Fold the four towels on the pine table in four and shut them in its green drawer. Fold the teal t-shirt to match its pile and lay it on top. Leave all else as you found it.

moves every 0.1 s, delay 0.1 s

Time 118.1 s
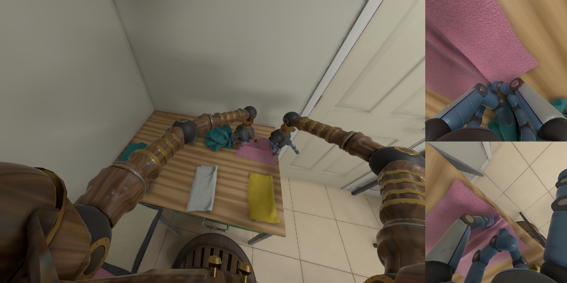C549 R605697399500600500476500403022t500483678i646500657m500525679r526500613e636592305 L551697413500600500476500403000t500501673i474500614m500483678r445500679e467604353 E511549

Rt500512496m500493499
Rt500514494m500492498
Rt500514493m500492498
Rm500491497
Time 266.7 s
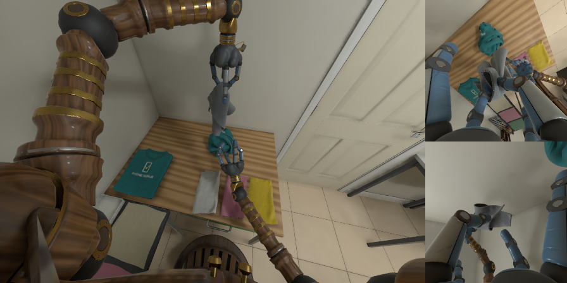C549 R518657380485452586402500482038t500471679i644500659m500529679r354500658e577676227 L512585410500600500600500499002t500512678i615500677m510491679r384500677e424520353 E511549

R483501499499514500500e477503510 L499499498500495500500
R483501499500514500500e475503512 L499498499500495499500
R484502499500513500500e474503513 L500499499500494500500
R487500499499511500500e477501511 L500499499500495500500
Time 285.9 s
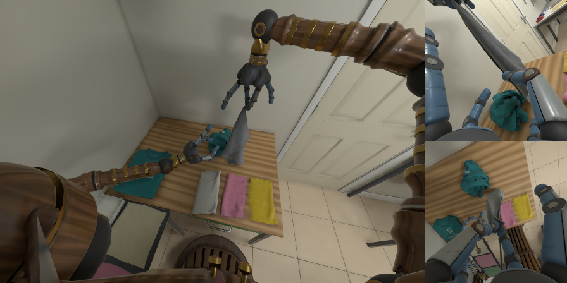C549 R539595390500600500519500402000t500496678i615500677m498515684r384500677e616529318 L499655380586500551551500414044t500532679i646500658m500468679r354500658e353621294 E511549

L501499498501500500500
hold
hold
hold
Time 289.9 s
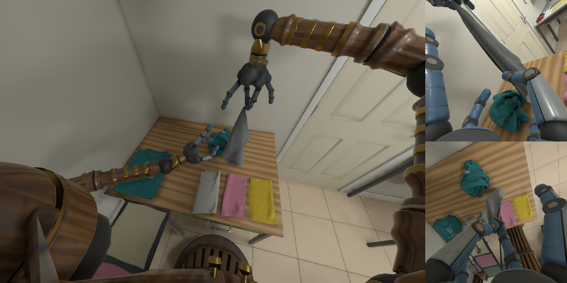C549 R539595389500600500519500402000t500496678i615500677m498515685r384500677e616529318 L499655379586500551551500414044t500532679i646500658m500468679r354500658e353621294 E511549

hold
hold
hold
hold
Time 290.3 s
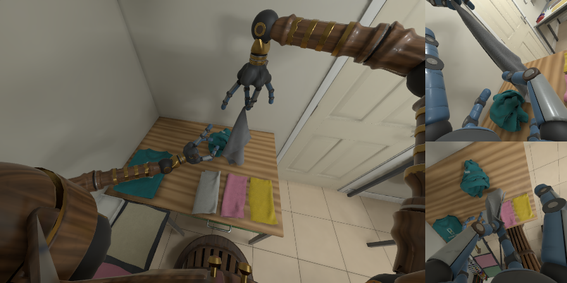C549 R539595389500600500519500402000t500496678i615500677m498515685r384500677e616529318 L499655379586500551551500414044t500532679i646500658m500468679r354500658e353621294 E511549

hold
hold
hold
hold
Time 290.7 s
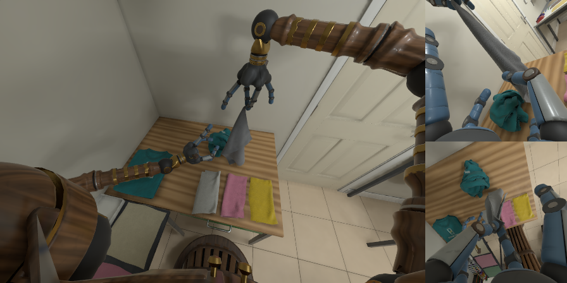C549 R539595389500600500519500402000t500496678i615500677m498515685r384500677e616529318 L499655379586500551551500414044t500532679i646500658m500468679r354500658e353621294 E511549

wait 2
R501498498 L501498499
R501493498e498497502 L501494499e501494503
R501486498e498489502 L501486498e501486503
R501479498e498483502 L501478498e501480503
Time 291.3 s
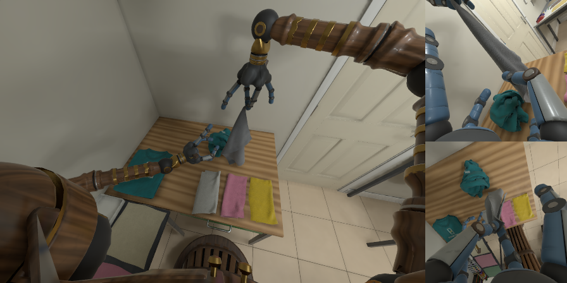C549 R539594389500600500519500402000t500496678i615500677m498515685r384500677e616528318 L499654379586500551551500414044t500532679i646500658m500468679r354500658e353620294 E511549

R501474498e497481502 L501474498e501479501
R501473498e497480502 L501473499e501479501
R501477499e497481502 L501477499e501478503
R501479499e497481502 L501479499e501478504
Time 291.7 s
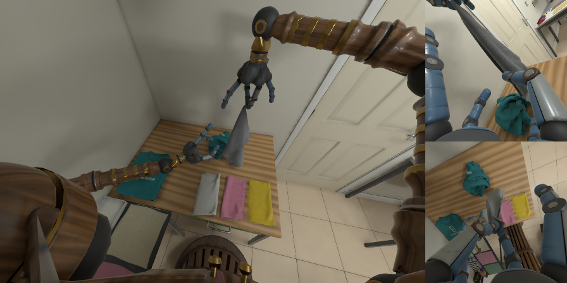C549 R539593389500600500519500402000t500496678i615500677m498515685r384500677e616527318 L499653379586500551551500414044t500532679i646500658m500468679r354500658e352620293 E511549

R501479499e498482502 L501480499e501479504
R501479498e498482502 L501479499e501479503
R501479498e498482502 L501479498e501478504
R501482498e498483502 L501482498e502478505
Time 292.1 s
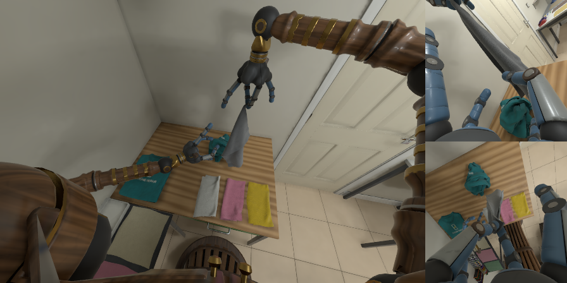C549 R539593389500600500519500402000t500496678i615500677m498515685r384500677e616527318 L499653379586500551551500414044t500532679i646500658m500468679r354500658e352620293 E511549

R501489498e499488503 L501490498e502483506
hold
L501499499
hold
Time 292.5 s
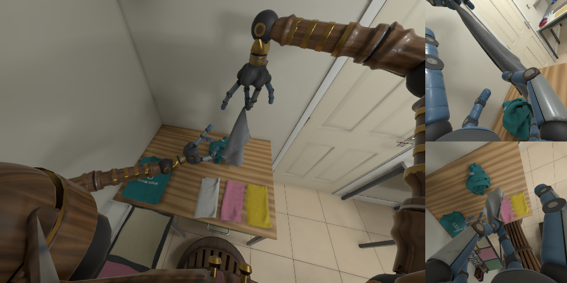C549 R539595389500600500519500402000t500496678i615500677m498515685r384500677e616529319 L499655379586500552552500414044t500532679i646500658m500468679r354500658e353621294 E511549

hold
hold
hold
hold
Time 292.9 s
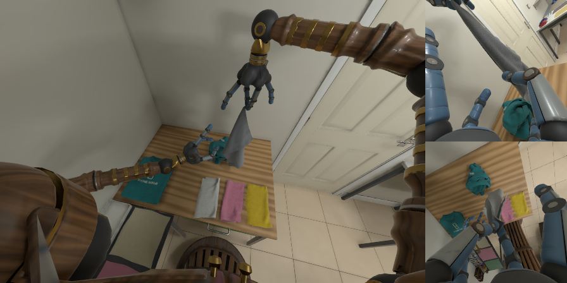C549 R539595389500600500519500402000t500496678i615500677m498515685r384500677e616529318 L499655379586500551551500414044t500532679i646500658m500468679r354500658e353621294 E511549

hold
hold
hold
R502499499500503500500 L500499499
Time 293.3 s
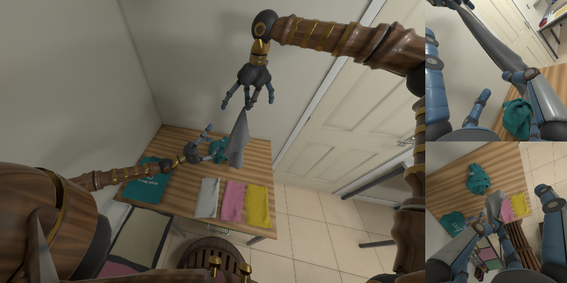C549 R539595389500600500519500402000t500496678i615500677m498515685r384500677e616529318 L499655379586500551551500414044t500532679i646500658m500468679r354500658e353621294 E511549

R503499499500507500500
R503499499500511500500 L500499500
R504499500500514500500 L499499500
R504499501500515500500e497496500 L498499500
